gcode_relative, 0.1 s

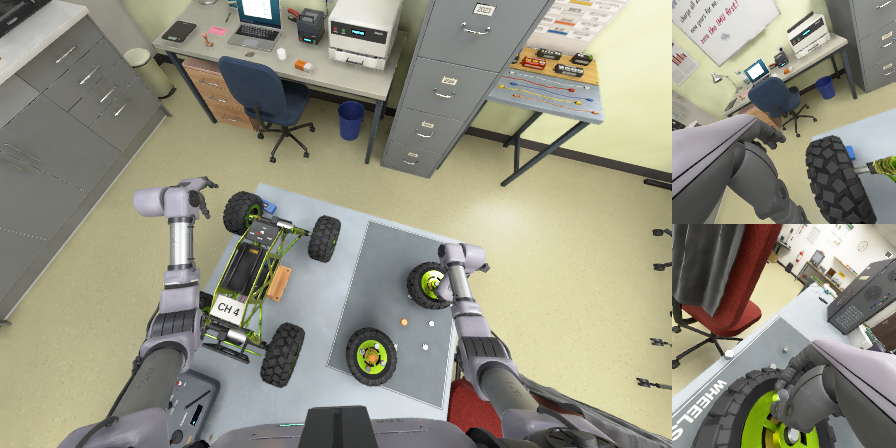R 265 -425 859, 0 0 -100, -95 31 0, 12, tips 15 33 124, 22 60 125, 5 59 125, -11 40 65, -27 38 58. L 593 424 1073, 0 0 -100, -100 0 0, 96, tips 15 12 123, 26 -105 124, 5 -106 125, -16 -106 122, -40 -102 103. Base. Camera 216 -2 1773, 36 -1 -93, -4 -100 0

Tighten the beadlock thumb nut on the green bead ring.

T1 G91 G1 X0.4 Y0.0 Z-0.3 A-0.1 B0.0 C-4.5 S0.0
T1 M100 (index) 0.0 -0.9 0.0
T1 M100 (ring) 0.0 0.0 -1.1
